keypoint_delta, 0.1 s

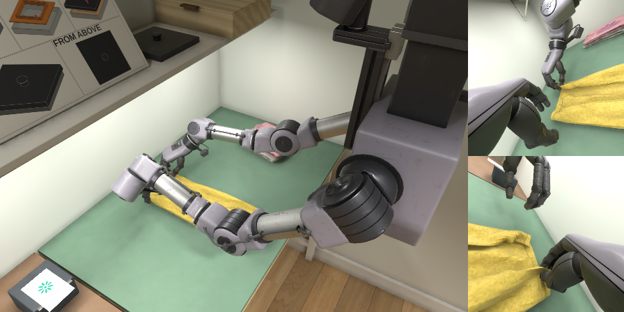R -225 904 1053, -16 99 -4, -95 -17 -25, 0, tips 15 45 122, 21 58 125, 5 57 125, -11 51 122, -29 52 109. L -272 844 894, -1 97 24, 6 24 -97, 44, tips 15 -17 124, 23 -77 126, 5 -76 125, -13 -77 121, -34 -78 109. Base. Camera 938, 0 61 79, 100 -1 0

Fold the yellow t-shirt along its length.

R498501494496500500496500500t503520490i499483493m500491496r500501500l500501500 L500500500500499505500501496t500500500i500500499m500499500r500500500l500500500 B500500500
